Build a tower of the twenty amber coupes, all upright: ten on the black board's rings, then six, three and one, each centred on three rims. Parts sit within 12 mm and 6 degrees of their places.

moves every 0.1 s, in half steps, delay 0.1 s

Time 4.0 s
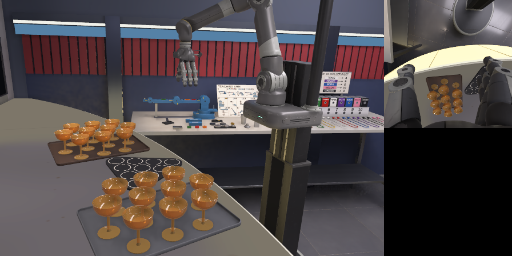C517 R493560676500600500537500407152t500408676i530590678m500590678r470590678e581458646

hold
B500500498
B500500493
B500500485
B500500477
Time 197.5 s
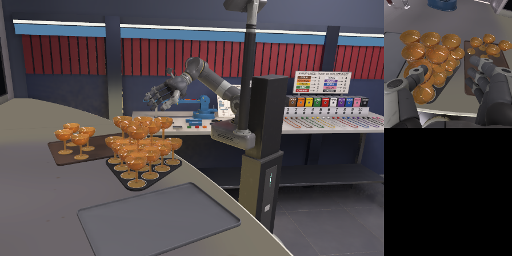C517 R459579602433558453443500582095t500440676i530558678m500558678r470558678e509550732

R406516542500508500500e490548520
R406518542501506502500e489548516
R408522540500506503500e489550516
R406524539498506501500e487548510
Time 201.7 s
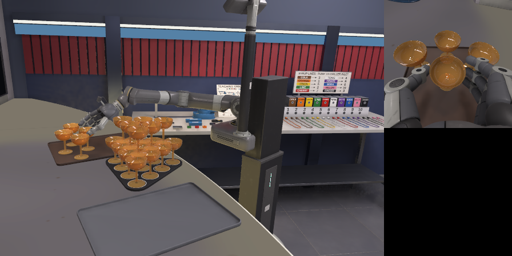C517 R375618623428557461452501588079t500448676i530547678m500549678r470547678e491595722

Rt500512499i500494500m500490499r500494500
Rt500511499i500494500m500487499r500494500
Rt500508500m500489500
Rt500505500i500499500m500490500r500499500
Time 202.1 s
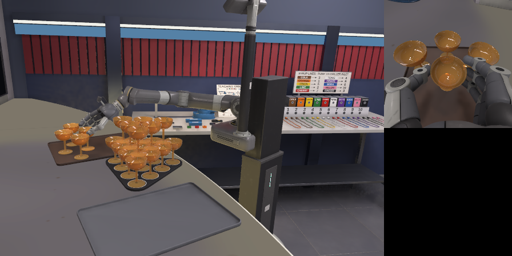C517 R375618623428557461452501588077t500450676i530541678m500551678r470541678e491595722

Rt500503500i500502500m500491500r500502500
Rt500502500
R500494500t500502500i500503500m500492499r500503500
R503484500t500502500
R507466500501498502500t500502500i500502500
R513448500
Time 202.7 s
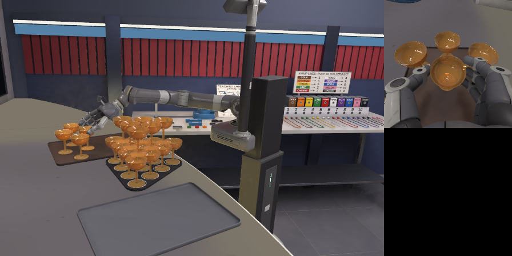C517 R375616623428557460452500588078t500448676i530543678m500550678r470543678e491593722

R520430497t500505500i500499500m500491500r500499500e501462502
R530416493t500507499e504456502
R537408487499498498500t500508499i500498500m500490499r500498500e506446501
R543402484500496497500e509438498
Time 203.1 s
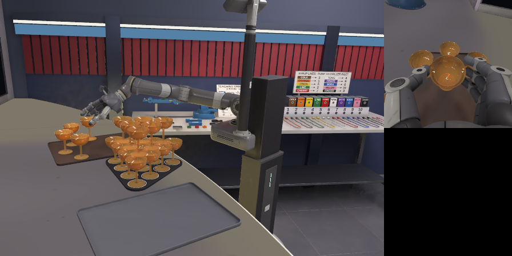C517 R380600622428557460451500587078t500448676i530543678m500549679r470543678e492583723

R549402478502496499500t500506500m500492499r500499500e510436497
R554408472500494500500t500504500i500501500r500501500e509442496
R559414465500494500500t500503500m500493499e510444493
R562422460500494500500t500502500i500502500r500502500e509448488
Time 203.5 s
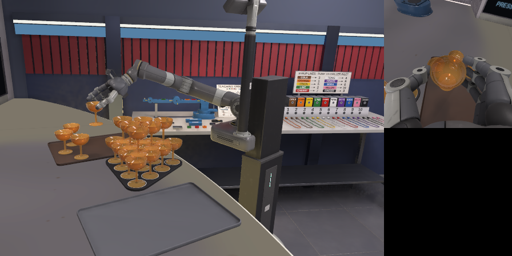C517 R392579617430557457448500585078t500449676i530543678m500550678r470542678e495569722

R568430451500492500500m500494500e509450486
R572436445500490500500e507452482
R574444441500490500500t500505500i500499500m500492500r500499500e505458481
R574452439502488499500t500507500i500498500m500490499e505462476
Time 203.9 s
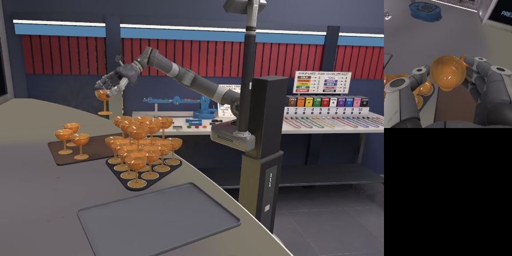C517 R407563606432557453443500582079t500448676i530544678m500550678r470544678e497559719

R575458433500486500500t500508500r500498500e503464475
R576464432500486500500e502468473
R578470431499486498500t500506499m500492499e501472472
R579476429499484498500t500504499i500501500m500493499r500501500e500476470
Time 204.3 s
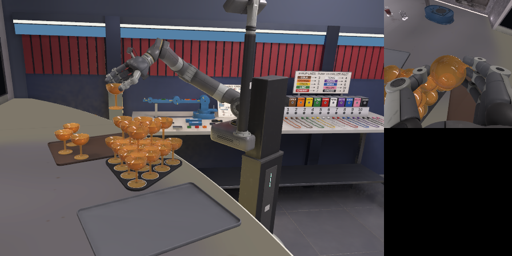C517 R424555591437557447435500576078t500449676i530542678m500550678r470542678e497552713

R578482428500484500500t500503500e496482468
R578488428500484500500t500502500i500502500r500502500e493484465
R579500425500482500500m500494500e492488463
R575508427500484500500m500494500e492492463
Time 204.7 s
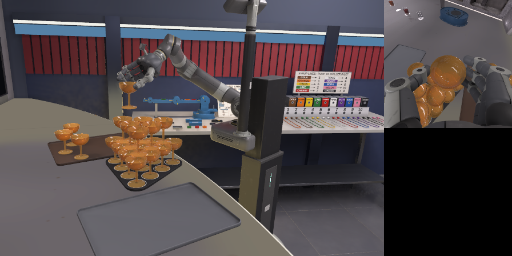C517 R442552574444557440427500568078t500448676i530543678m500550678r470543678e496548705

R561518436500486500500t500505500i500499500m500491500r500499500e490500467
R549526445500488500500t500507500i500498500m500490499e488506471
R528526461499492498500r500498500
R512522476499496498500m500491499
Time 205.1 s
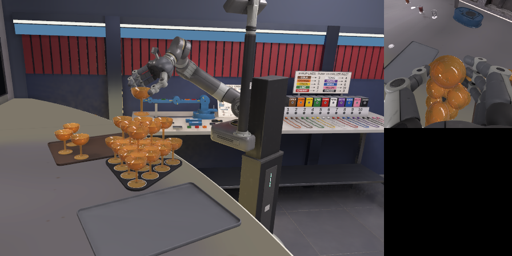C517 R455556560450557435421499561078t500448676i530543678m500549678r470543678e494548699

R504514489m500492499
Rt500504500i500501500m500493500r500501500
Rt500503500
Ri500502500m500493500r500502500
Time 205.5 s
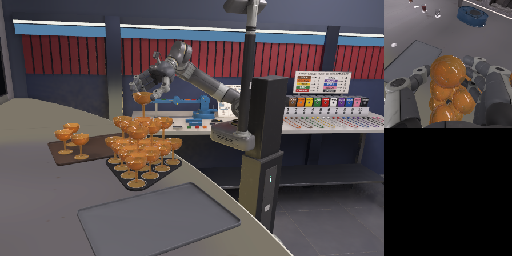C517 R456559558451557434420500560078t500449676i530543678m500550679r470542678e494548698

Rt500502500
Rt500503500i500501500m500493499
Rt500505500i500499500m500491499r500499500
Rt500508499i500498500m500490499r500498500
R499500498e496492501
R490506487
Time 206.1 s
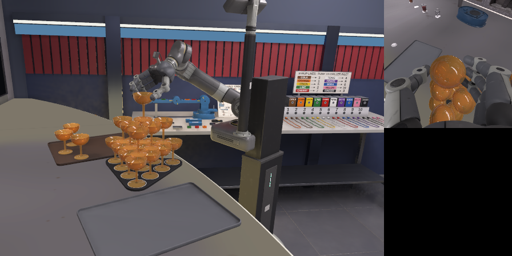C517 R455559558451557434420500560077t500449676i530543678m500549679r470543678e493548698

R485516477t500506500m500492499
R486522478t500504500i500501500m500493499r500501500
R492518489t500503500
R498514497t500502500i500502500r500502500
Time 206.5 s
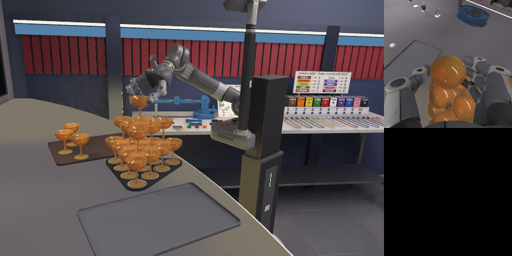C517 R452563554451558435420500560078t500449676i530543678m500550678r470543678e492549694

R500510500m500494500
hold
Rt500505500i500499500m500492500r500499500
Rt500507499m500490499
R502500499t500508499i500498500r500498500
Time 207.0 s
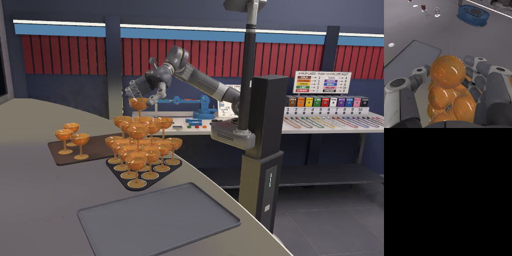C517 R452564554451557434420500560078t500448676i530543678m500549679r470543678e491549695

hold
R500500500t500505500m500492499r500499500
Rt500503500i500501500m500493499r500501500
hold
Rt500502500m500495500
Rt500501500i500500501m500498500
R500500500501498502500t500499500i500501500m500501500
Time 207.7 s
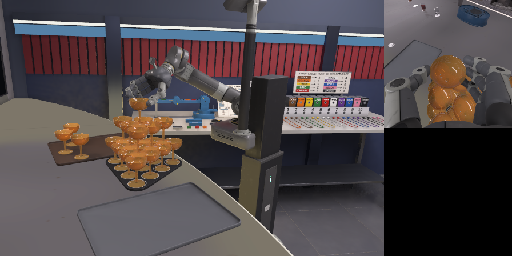C517 R452564554451557434420500560079t500448676i530543678m500550678r470543678e491549695

Rt500498500i500502500m500502500r500502500
Rt500497500i500503500m500503500r500503500
R501498502t500496500i500504500m500504500r500505500
Rt500491500i500514500m500509500r500514500
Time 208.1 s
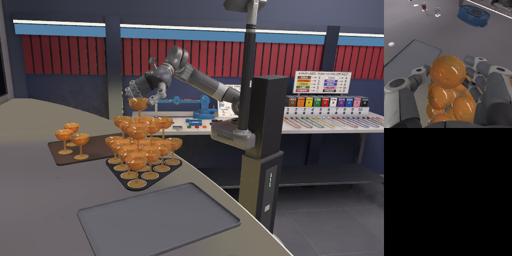C517 R452564554451558434419499559084t500446676i530546678m500553678r470545678e491550695

R504496505t500494500m500506500
R507492510e502500509
R513478520e507494515
R513462530500502500500t500499500e514484522
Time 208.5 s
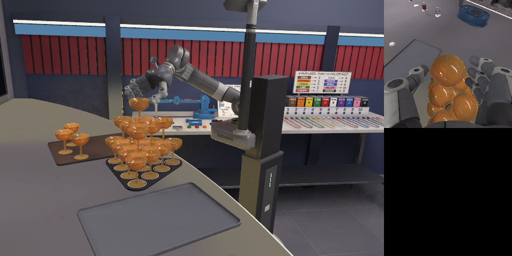C517 R454562556451557434419499559095t500440676i530558678m500559678r470558678e492549697

R510442543500504500500e522474529
R503430550500506500500e526468531
R486428561500510500500e528468534
R469434571500512500500e527476535
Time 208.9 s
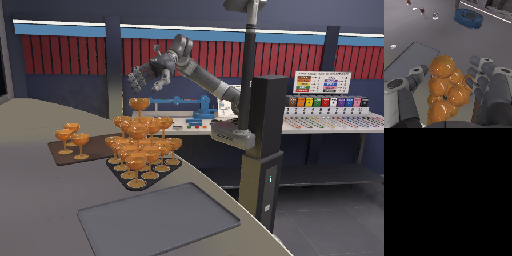C517 R454548567448557436423500563096t500440676i530558678m500559678r470558678e497543704

R450458576500514500500e521490537
R434484578500516500500e512506539
R427508576500516500500e506518538
R425526573500516500500e502524536
